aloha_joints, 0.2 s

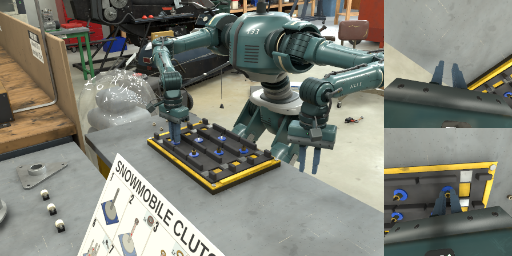R joints 87 0 -99 71 90 -81 60, 478 61 51, 0 0 -100, 18 -98 0, 12. L joints 117 96 -118 99 87 -89 -145, 346 539 102, 1 0 -100, 51 -86 0, 21. Torso joints 314. Base. Camera 1019 1070 585, -48 -78 -40, -84 54 -5
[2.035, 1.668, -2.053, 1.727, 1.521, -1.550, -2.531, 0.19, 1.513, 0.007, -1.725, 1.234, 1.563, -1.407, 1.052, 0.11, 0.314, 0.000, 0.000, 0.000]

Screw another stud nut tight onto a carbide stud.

[2.038, 1.668, -2.050, 1.728, 1.522, -1.555, -2.531, 0.19, 1.519, 0.011, -1.728, 1.236, 1.575, -1.400, 1.555, 0.05, 0.312, 0.000, 0.000, 0.000]
